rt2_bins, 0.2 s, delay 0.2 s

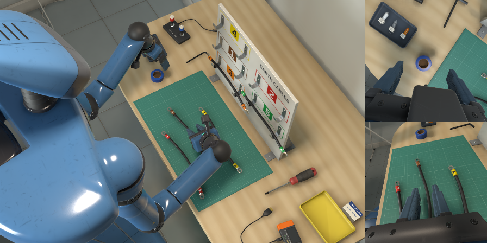R 488 -3 823, 15 78 -61, 98 -18 1, 27. L 552 307 877, 27 3 -96, 20 -98 3, 94. Base. Camera -117 -750 2544, 30 40 -86, 78 -62 -2

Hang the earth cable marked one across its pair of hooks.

0 128 128 126 128 128 129 182 128 128 128 128 128 128 0 128 128 128
